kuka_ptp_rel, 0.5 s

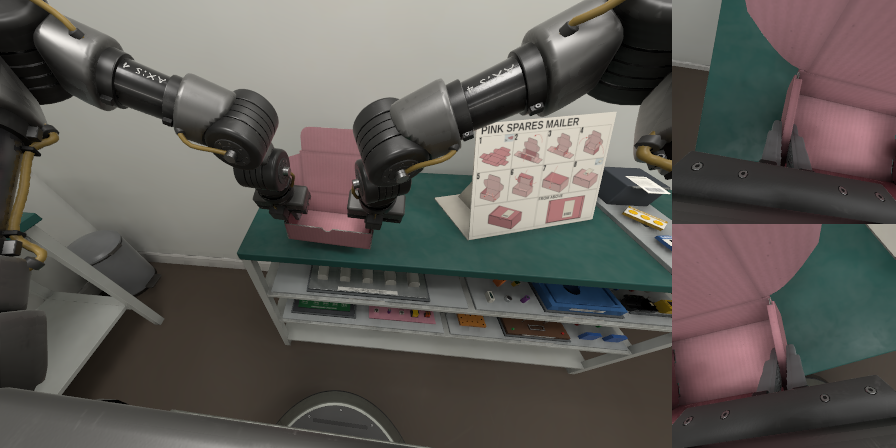R joints 125 -1 -120 111 -60 0 23, 527 -38 93, 42 -3 -91, -7 -100 1, 8. L joints 124 21 -123 121 -58 -7 2, 540 162 88, 42 -3 -91, -7 -100 0, 8. Torso joints 587. Base. Head 6 46. Camera 132 9 484, 69 7 -72, 11 -99 0

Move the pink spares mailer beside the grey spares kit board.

R: PTP_REL {A1 -0.09, A2 -0.15, A3 -0.04, A4 -0.28, A5 0.00, A6 0.10, A7 -0.13}
R: GRIP(0.0)
L: PTP_REL {A1 -0.11, A2 0.15, A3 -0.07, A4 -0.11, A5 0.09, A6 -0.03, A7 -0.24}
L: GRIP(0.1)
SET_base({forward 0.0, left 0.0, turn_left 1.82})
